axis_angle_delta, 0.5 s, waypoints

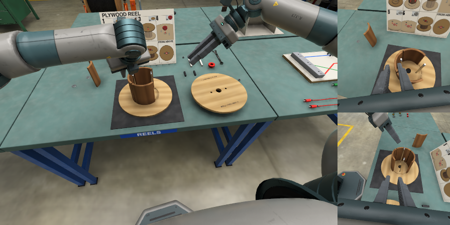R 624 -252 1102, 10 69 -72, 99 -15 -1, 24. L 659 10 1061, 59 14 -79, 24 -97 0, 24. Base. Camera 128 -22 1449, 59 -16 -79, -26 -97 0

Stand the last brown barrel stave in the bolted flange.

right position: -0.3 -2.1 2.1
left position: 2.9 3.3 -0.4; rotation: -0.01 -0.05 -1.00 5.3; gripper: 3.0
base: 0.0 0.0 0.0
